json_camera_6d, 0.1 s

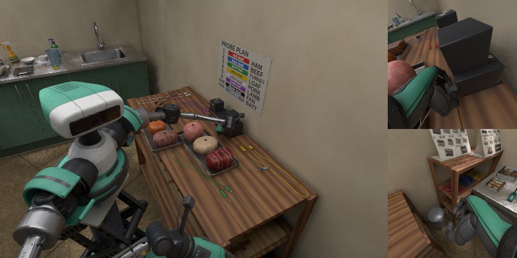R 72 346 666, 30 37 88, 84 33 -42, 11, tips 18 28 106, 18 66 107, 6 44 74, -10 40 66, -21 39 60. L 210 40 1477, 28 67 69, 54 49 -69, 5, tips 19 -33 107, 18 -60 109, 6 -45 62, -10 -43 56, -22 -41 51. Base. Camera 905, 0 -82 -57
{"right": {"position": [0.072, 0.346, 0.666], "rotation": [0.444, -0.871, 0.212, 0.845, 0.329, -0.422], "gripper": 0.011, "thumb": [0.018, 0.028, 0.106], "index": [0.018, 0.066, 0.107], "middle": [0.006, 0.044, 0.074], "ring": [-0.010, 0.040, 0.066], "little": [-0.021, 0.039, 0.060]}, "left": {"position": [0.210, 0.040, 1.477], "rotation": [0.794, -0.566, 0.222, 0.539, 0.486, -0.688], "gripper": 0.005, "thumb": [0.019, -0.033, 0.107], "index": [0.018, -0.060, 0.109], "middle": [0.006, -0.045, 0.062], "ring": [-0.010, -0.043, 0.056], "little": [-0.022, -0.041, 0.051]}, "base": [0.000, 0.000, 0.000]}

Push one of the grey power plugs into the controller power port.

{"right": {"position": [0.072, 0.345, 0.666], "rotation": [0.444, -0.870, 0.212, 0.845, 0.329, -0.422], "gripper": 0.011, "thumb": [0.018, 0.028, 0.106], "index": [0.018, 0.066, 0.107], "middle": [0.006, 0.044, 0.074], "ring": [-0.010, 0.041, 0.066], "little": [-0.021, 0.039, 0.060]}, "left": {"position": [0.208, 0.041, 1.478], "rotation": [0.793, -0.565, 0.225, 0.541, 0.485, -0.687], "gripper": 0.000, "thumb": [0.021, -0.058, 0.091], "index": [0.024, -0.036, 0.091], "middle": [0.006, -0.045, 0.062], "ring": [-0.010, -0.044, 0.056], "little": [-0.021, -0.041, 0.051]}, "base": [0.000, 0.000, 0.001]}
